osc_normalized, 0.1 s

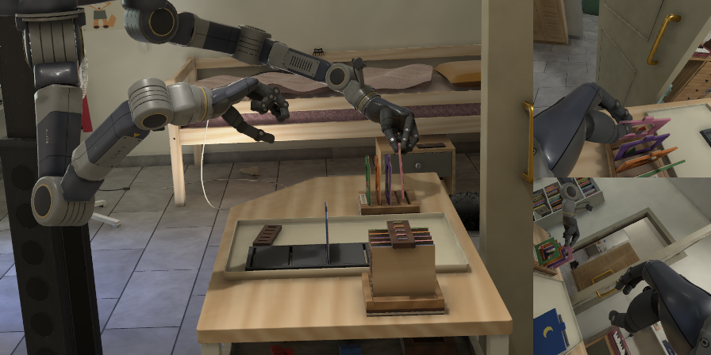R 515 -209 1112, 69 33 -64, 23 75 62, 36, tips 15 21 124, 24 72 126, 6 72 126, -10 40 66, -21 39 60. L 661 217 971, 21 -71 -67, -95 -31 3, 0, tips 15 -38 125, 24 -51 126, 7 -55 125, -10 -43 56, -22 -41 51. Base. Camera 1021 -1679 1446, -32 91 -27, 95 32 -6

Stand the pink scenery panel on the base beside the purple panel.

[0.000, 0.000, 0.000, 0.000, 0.000, 0.000, 0.25, 0.000, 0.000, 0.000, 0.000, 0.000, 0.000, 0.000, 0.000, 0.000, 0.000, 0.000, 0.000, 0.000, 0.000, 0.000, -0.018, 0.007, -0.008, -0.035, 0.016, 0.042, 1.00, 0.000, 0.000, 0.000, 0.000, 0.000, 0.000, 0.000, 0.000, 0.000, 0.000, 0.000, 0.000, 0.000, 0.000, 0.000, 0.000, 0.000, 0.000]
